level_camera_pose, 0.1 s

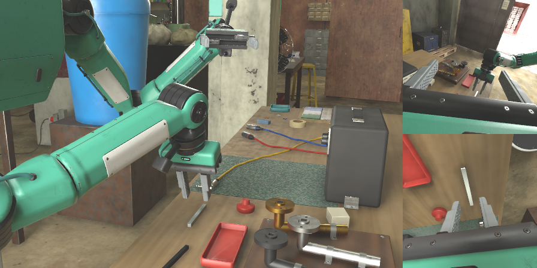R -9 351 836, 11 94 33, -95 1 32, 34. L 74 66 1101, 8 7 -99, -100 -4 -8, 110. Camera 407, 0 26 97, 100 0 0
R498588459511594533405501532034 L518516525508507401400496492110

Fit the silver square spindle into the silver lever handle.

R498589459
